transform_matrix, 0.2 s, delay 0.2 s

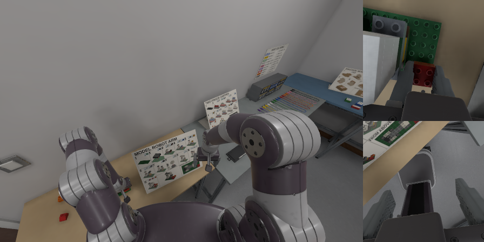R 325 -128 268, 0 0 -100, 0 -100 0, 94. L 290 347 42, 23 12 -97, 49 -87 0, 30. Base. Camera 24 0 872, 72 -1 -69, -1 -100 0
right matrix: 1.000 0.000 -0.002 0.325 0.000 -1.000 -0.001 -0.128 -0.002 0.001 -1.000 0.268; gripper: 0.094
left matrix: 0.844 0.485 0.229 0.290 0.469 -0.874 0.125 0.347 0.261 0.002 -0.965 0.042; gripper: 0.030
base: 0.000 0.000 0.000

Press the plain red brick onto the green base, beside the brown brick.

right matrix: 1.000 0.000 -0.001 0.325 0.000 -1.000 0.000 -0.128 -0.001 0.000 -1.000 0.268
left matrix: 0.844 0.486 0.229 0.293 0.469 -0.874 0.124 0.346 0.260 0.003 -0.966 0.032; gripper: 0.021
